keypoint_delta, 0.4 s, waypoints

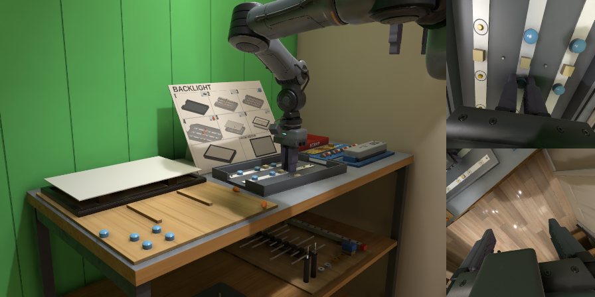R 490 -27 1040, 0 100 0, 95 0 31, 94. L 204 323 1153, 0 100 0, -62 0 78, 17. Base. Camera 342, 0 22 97, 100 0 0

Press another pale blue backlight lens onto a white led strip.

R500500500 L500498500490500512509500489 B500500500
